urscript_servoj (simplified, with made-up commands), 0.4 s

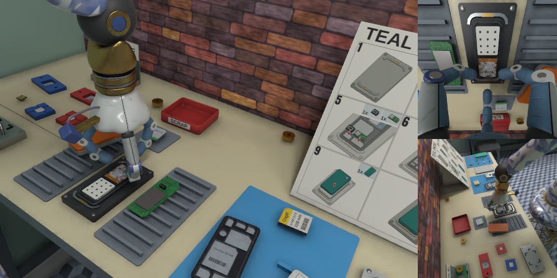R joints -36 20 -43 121 21 43 -80, 449 -6 27, 5 0 -100, 50 87 3, 43, tips 0 -29 133, 26 15 133, -25 15 133. Torso joints 414. Base. Camera 127 -359 407, 71 42 -57, 55 -83 7
servoj([-0.6279, 0.3571, -0.7475, 2.1035, 0.3638, 0.7539, -1.3934])
rq_move(178)
set_thumb([0.000, -0.029, 0.133])
set_index([0.026, 0.015, 0.133])
set_middle([-0.025, 0.015, 0.133])
set_torso([0.414])
set_base([0.000, 0.000, 0.0000])

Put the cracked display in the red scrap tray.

servoj([-0.6024, 0.3841, -0.7216, 2.1175, 0.3950, 0.7180, -1.4211])
rq_move(177)
set_thumb([0.000, -0.030, 0.133])
set_index([0.025, 0.015, 0.133])
set_middle([-0.026, 0.015, 0.133])
set_base([0.000, 0.000, 0.0003])
